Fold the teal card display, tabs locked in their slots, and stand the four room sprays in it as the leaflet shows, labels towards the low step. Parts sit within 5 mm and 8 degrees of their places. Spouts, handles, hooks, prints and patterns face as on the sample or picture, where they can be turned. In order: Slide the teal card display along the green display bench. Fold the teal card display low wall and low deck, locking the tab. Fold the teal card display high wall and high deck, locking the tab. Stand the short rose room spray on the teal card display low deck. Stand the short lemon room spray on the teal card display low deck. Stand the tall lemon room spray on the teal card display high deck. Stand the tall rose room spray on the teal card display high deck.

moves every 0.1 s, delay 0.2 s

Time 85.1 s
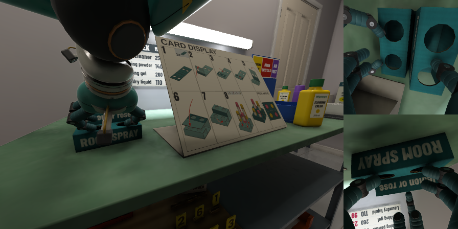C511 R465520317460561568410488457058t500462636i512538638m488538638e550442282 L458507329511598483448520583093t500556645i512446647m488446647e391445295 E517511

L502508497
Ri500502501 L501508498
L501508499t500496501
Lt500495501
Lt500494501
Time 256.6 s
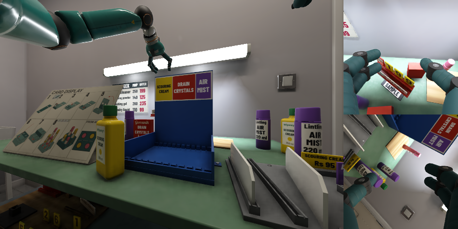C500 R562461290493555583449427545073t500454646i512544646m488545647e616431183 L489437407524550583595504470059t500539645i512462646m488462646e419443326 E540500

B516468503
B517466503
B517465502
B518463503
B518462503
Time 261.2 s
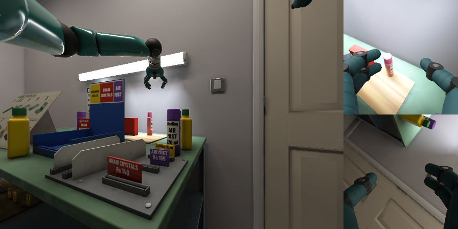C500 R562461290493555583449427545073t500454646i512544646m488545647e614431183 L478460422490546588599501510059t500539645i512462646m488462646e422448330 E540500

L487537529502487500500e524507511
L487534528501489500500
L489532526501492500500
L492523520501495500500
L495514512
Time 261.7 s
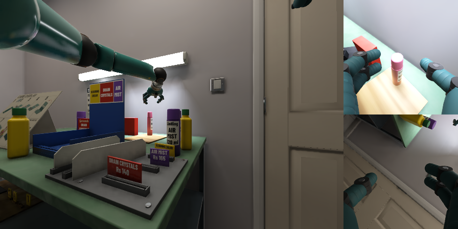C500 R562461290493556583449427545073t500454646i512544646m488545647e614431183 L470482439469543585594500534059t500539645i512462646m488462646e435454337 E540500

L498506505
hold
hold
L499506502
L498514505
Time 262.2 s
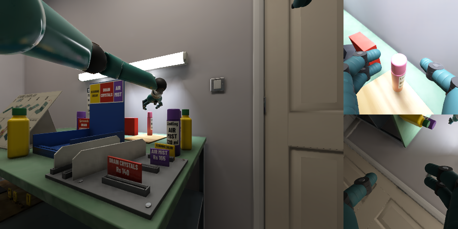C500 R562461290493555583449427545073t500454646i512544646m488545647e614431183 L468487444467543584593500537059t500539645i512462646m488462646e438456338 E540500

L497519507
L496519509
L496517510
L496514511500500499500t500496500i500504500m500504500
L496511510t500495500i500505500m500505500
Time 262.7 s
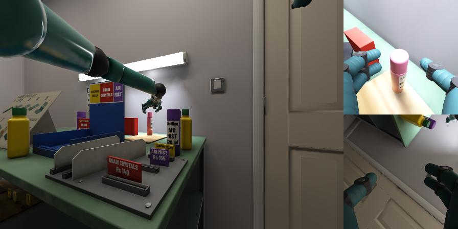C500 R562461290493555583449427545073t500454646i512544646m488545647e614431183 L466496447467543584593500537059t500539645i512462646m488462646e440460340 E540500

L497508508t500495500i500505500
L498505504i500502500m500502500
Lt500490498i500507499m500507499
Lt500497500i500502500m500502500
Lt500492498i500507499m500506499
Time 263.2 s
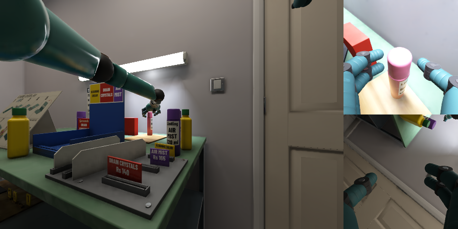C500 R562461290493555583449427545073t500454646i512544646m488545647e614431183 L465500451467543584593499537049t500533645i512467646m488467646e443463341 E540500

Lt500497501i500504501m500504501
Lt500497501
Lt500498502i500504501m500503501
Lt500496500i500505500m500505500
Lt500495500i500506500m500505500
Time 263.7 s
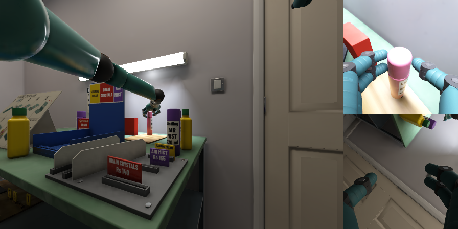C500 R562461290493555583449427545073t500454646i512544646m488545647e614431183 L465500451467543584593499537035t500525645i512473647m488473647e442463341 E540500

Lt500499500i500506500m500501500
Li500502500
Lt500490497i500507498m500508498
Lt500481492i500513495m500515495
Lt500475489i500518493m500519494
Lm500519494
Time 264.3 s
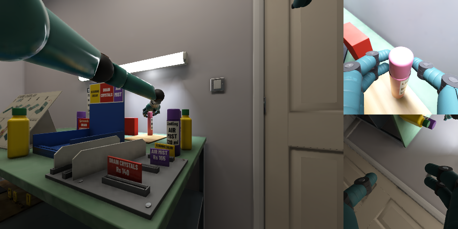C500 R562461290493555583449427545073t500454646i512544646m488545647e614431183 L465500451467543584593499537028t500522645i512479647m488476647e442463341 E540500

hold
hold
hold
hold
hold
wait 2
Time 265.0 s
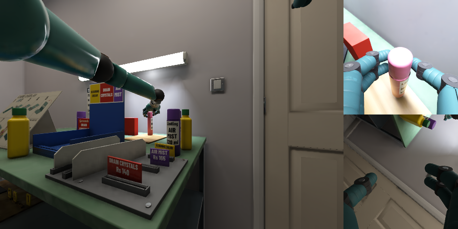C500 R562461290493555583449427545073t500454646i512544646m488545647e614431183 L465500451467543584593499537026t500521645i512479646m488476646e442463341 E540500

hold
hold
hold
L500501501
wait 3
L501494500
L501485500
L500472500
L499464499
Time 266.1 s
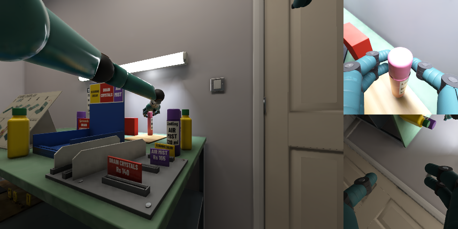C500 R562461290493556583449427545073t500454646i512544646m488545647e614431183 L465499451467543584593499537026t500521645i512479646m488476646e443462341 E540500

L499456498
L500452498
L500450497
L501450496e506480496
L501450495
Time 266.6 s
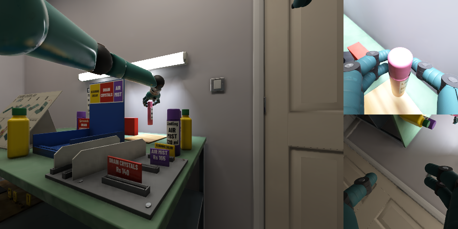C500 R562461290493555583449427545073t500454646i512544646m488545647e614431183 L465477451467543584593499537026t500521645i512479646m488476646e443454339 E540500

L501450493
L501452491
L502452490
L502452487
L502453483
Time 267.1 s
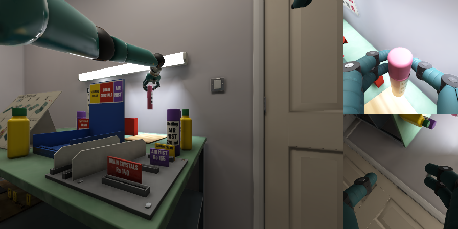C500 R562461290493556583449427545073t500454646i512544646m488545647e614431183 L465450447467543584593499537026t500521645i512479646m488476646e447444336 E540500

L502457479
L503464476
L502477478
L502489484
L501497492
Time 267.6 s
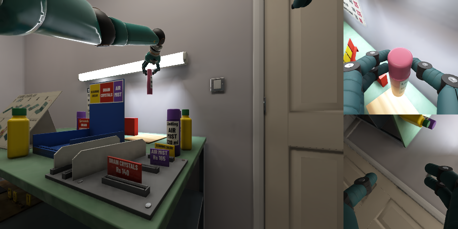C500 R562461290493555583449427545073t500454646i512544646m488545647e614431183 L466427436467543584593499537026t500521645i512479646m488476646e446436332 E540500

hold
L500500500
hold
hold
B499502500
Lt500478491i500518493m500520493 B498504499
